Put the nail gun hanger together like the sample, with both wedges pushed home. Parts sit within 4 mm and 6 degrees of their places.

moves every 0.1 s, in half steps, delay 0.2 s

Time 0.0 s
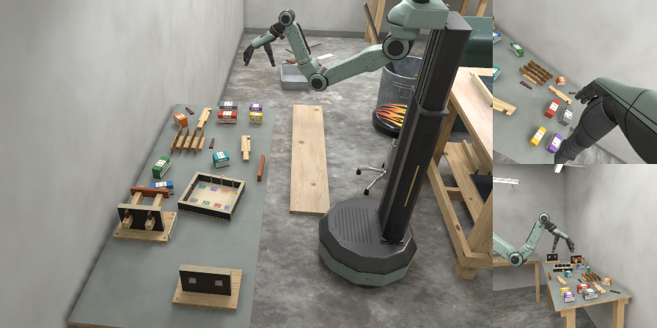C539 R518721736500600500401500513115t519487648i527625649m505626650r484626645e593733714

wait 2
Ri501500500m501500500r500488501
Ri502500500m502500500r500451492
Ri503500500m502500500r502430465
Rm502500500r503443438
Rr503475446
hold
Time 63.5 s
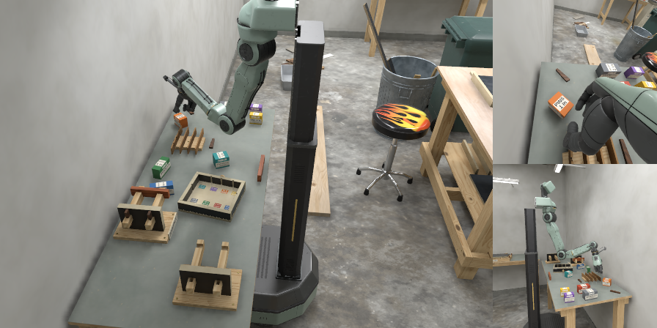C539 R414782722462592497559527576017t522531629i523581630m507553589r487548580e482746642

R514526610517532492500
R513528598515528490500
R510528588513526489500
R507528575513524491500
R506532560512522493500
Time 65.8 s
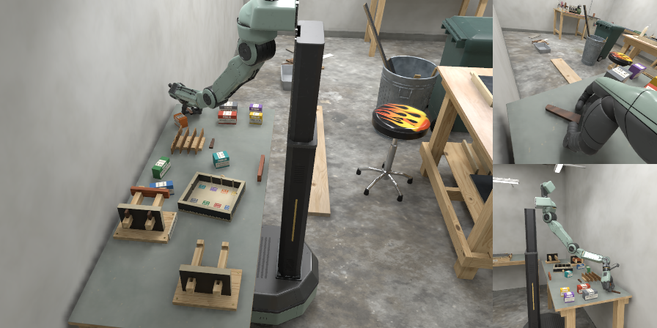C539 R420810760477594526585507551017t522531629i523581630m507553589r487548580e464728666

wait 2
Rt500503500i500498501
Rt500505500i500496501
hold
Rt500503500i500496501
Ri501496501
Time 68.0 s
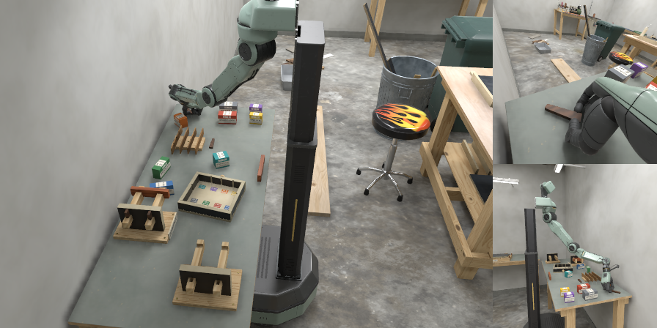C539 R420811760477594527586506551005t522538628i524573630m508553579r487549571e464728666

R500474500t500502500i500497499r500501498
R500468500t500501500i500498499m500500501r500501500
R500462500m500500502r500500502
R500468500m500499503
Rr500499502
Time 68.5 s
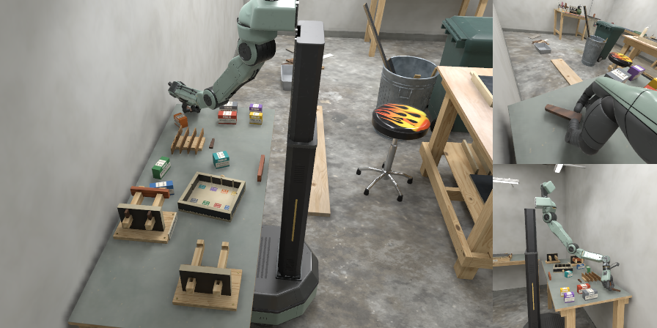C539 R420804760477594526585507551006t522538628i524573631m508554577r487551569e466730664

R500498500
R500500500m500500501
Rr500500501
R501496490501496498500
R500488471503488497500
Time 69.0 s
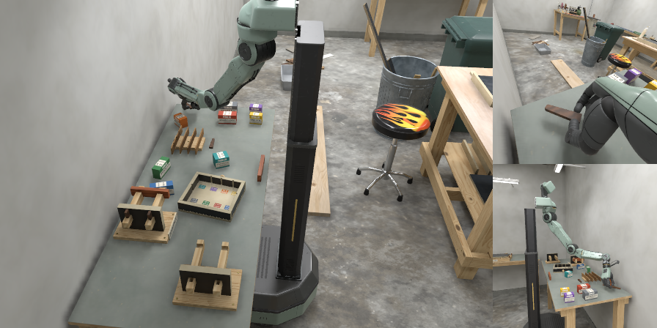C539 R420801760477594526586507551006t522537628i524573631m508553580r487550571e466731663

R500482450506482495500
R499478437508478494500
R499476433508474494500t501503499i501497498r500500499
R497474424509472492500t501504499i501496498m500501498r500501498
R495472409510466488500i501495498m500501497r500501497
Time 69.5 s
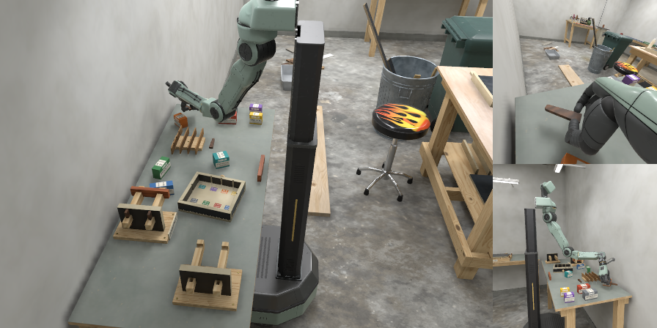C539 R420795744476593527573499568006t522537628i524572630m508553580r487550571e475742649

R493468396510462486500t500505498
R490464385509458484500m500500498r500501498
R487462380509456484500t500506498i501494497m500500498
R485464379511456482500
R485466379511456482500
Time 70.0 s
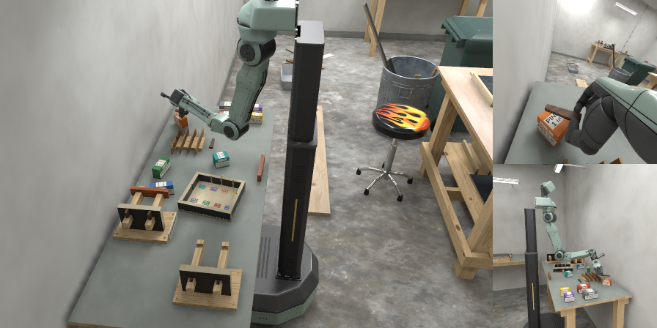C539 R418787717479594528546485588006t522538628i524572631m508554577r487552568e492751628

R486468377509456482500
R486468377509456482500
R486468377509454482500
R484470377509454482500
R486470377511454482500
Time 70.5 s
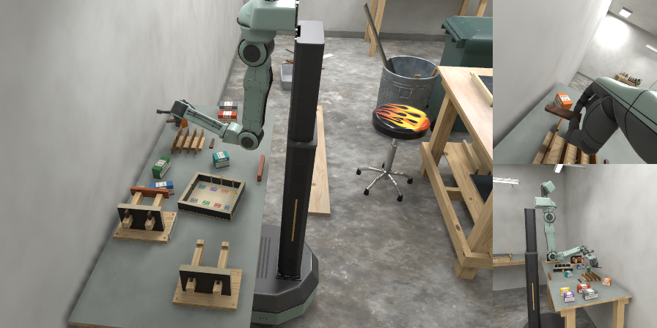C539 R414777684483594530503470595006t522538628i524572631m508554576r487552568e508753617

R486470375511454482500
R489472374509454482500
R491474374509454482500
R492476375511452482500
R495478374513452485500
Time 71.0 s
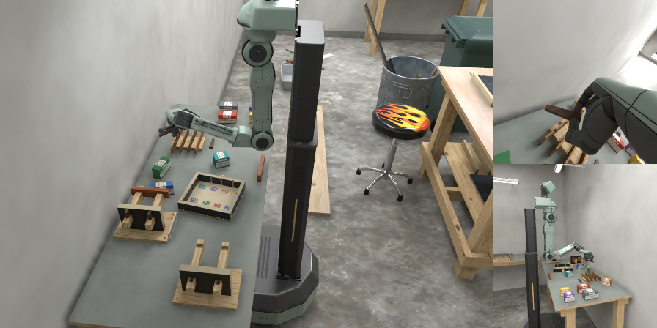C539 R411769650485592535458462582006t522538628i524572631m508554576r487552568e518753618

R495480372512452487500
R499480373510452486500
R504482372511452484500
R504484372512454487500
R506486373512454489500
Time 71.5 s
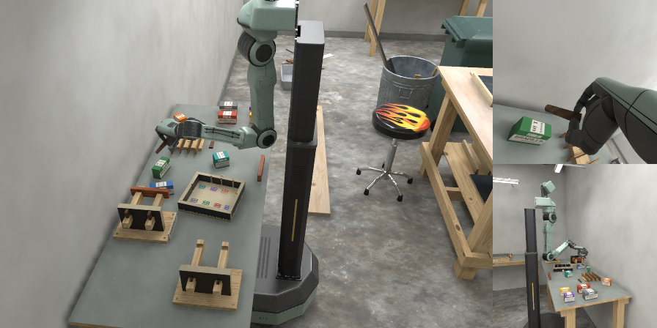C539 R411762615481590540422461550006t522538628i524572631m508554576r487552568e518753621

R508486371512454489500
R510486372512454489500
R511488370513454489500
R513490370513456489500
R513490370512456489500
